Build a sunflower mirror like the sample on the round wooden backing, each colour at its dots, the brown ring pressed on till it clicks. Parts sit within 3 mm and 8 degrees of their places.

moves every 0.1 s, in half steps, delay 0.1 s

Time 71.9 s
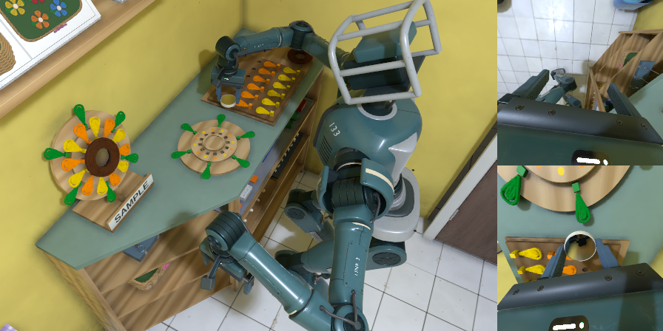C551 R486746514501600501402501517055e545705559 L492729349500600500420500560110e549705311

R470500375
R470500377
R471500385
R475502396
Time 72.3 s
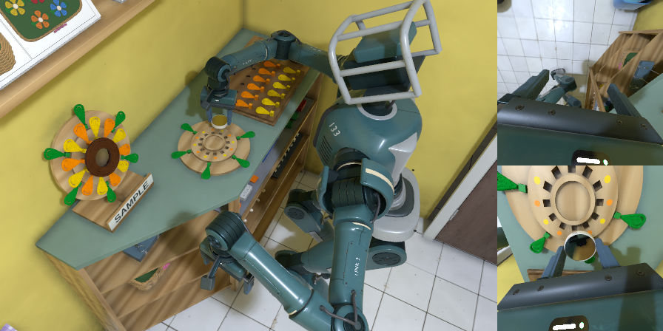C551 R480746491501600501402501517055e533705547 L492729349500600500420500560110e549705311

R482508426
R488512455
R493510479
hold
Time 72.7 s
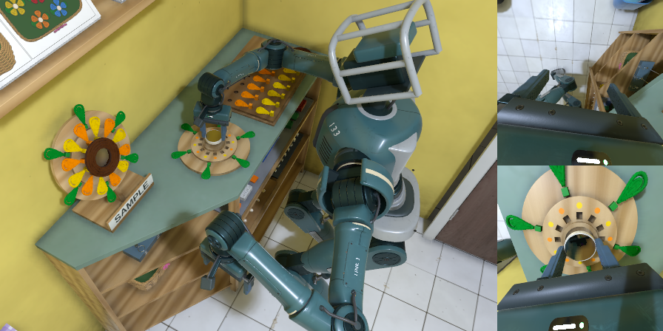C551 R477748477500600501402500517055e525705534 L492729349500600500420500560110e549705311

hold
hold
R502506502
R502514502
R500516500
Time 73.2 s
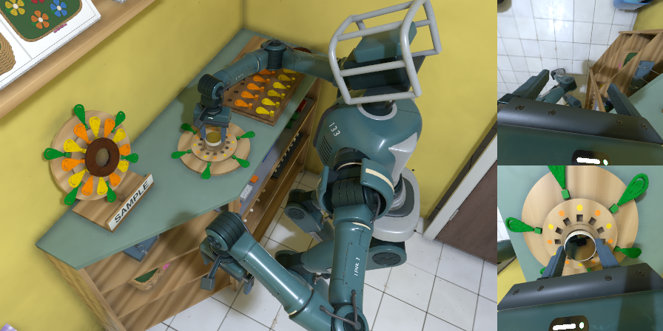C551 R477749477500600501402500517055e525706534 L492729349500600500420500560110e549705311

R500512500
R500510500
R500510500
hold
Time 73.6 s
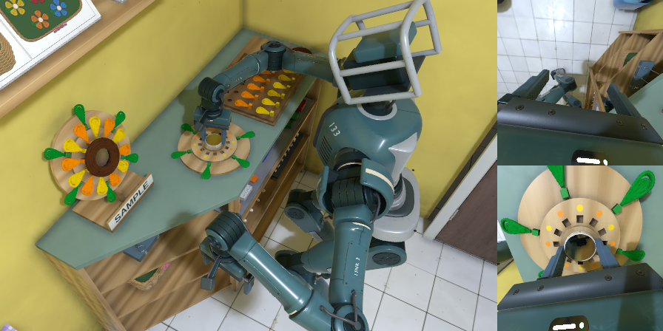C551 R477752477500600501402500517055e525707534 L492729349500600500420500560110e549705311

hold
R500502500498500500511
hold
hold
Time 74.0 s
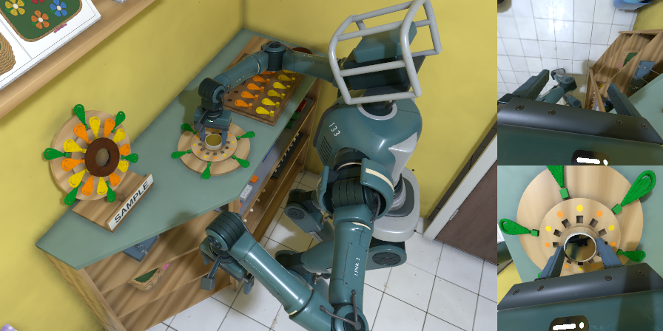C551 R477752477500600500402500517065e525708534 L492729349500600500420500560110e549705311

hold
R500498500
R500488500
R500478500500500500460
R500476500500500500460
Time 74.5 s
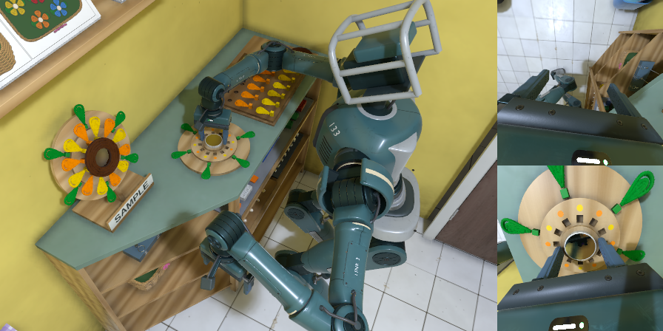C551 R477750477500600500402500517064e525707534 L492729349500600500420500560110e549705311

R502480502500502500460
R511488509500508500465
R525496519500520500500
R545500535500540498500
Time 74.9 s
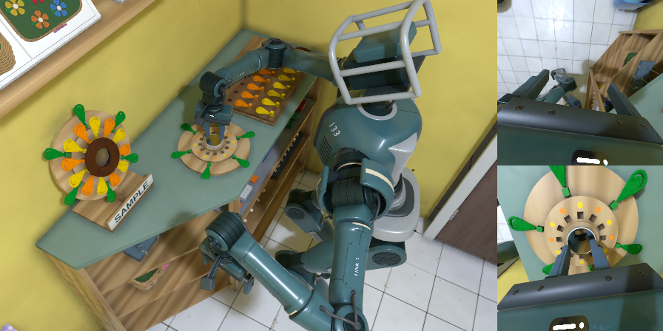C551 R478747478500600500402500521032e525705535 L492729349500600500420500560110e549705311

R560500545500556498500
R567500550500570500500
R567500552500578500500
R567502552500580498500
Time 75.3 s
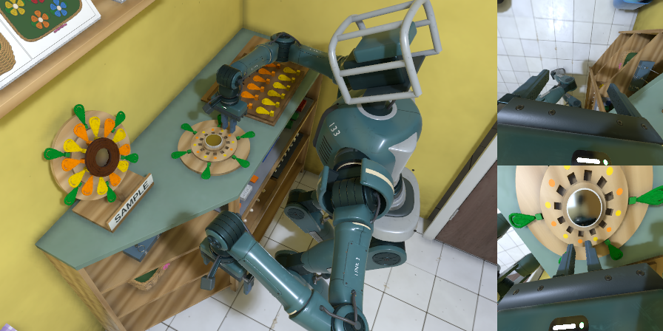C551 R491747487499600500421499561020e533707546 L492729349500600500420500560110e549705311

R569502552499580496500
R569500550500582498500
R567500552500582498500
R567500552500582498500
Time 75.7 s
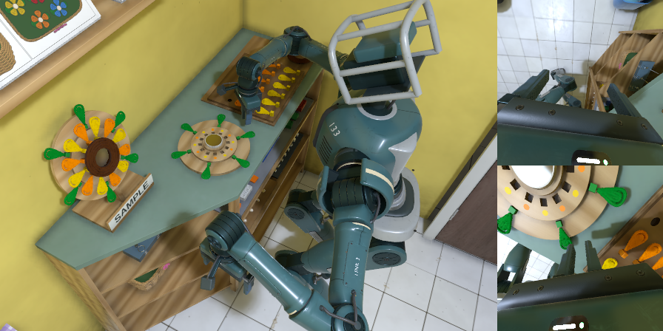C551 R505747498499600500468500595020e545708558 L492729349500600500420500560110e549705311

R567500552500580498500
R567500550500574498500
R565502548500566498500
R551506540500548498500
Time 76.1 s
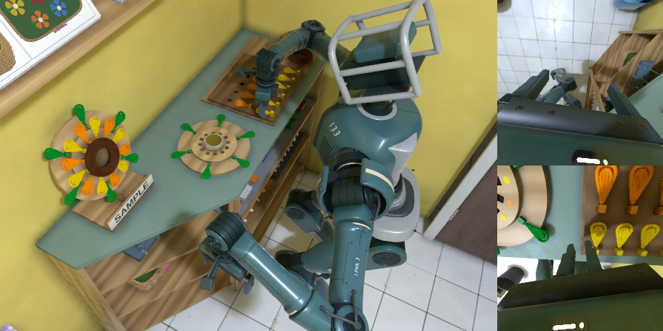C551 R521748510500600500529500596020e565708570 L492729349500600500420500560110e549705311

R534510526500530500500
R518508512
hold
R500500500500500498500
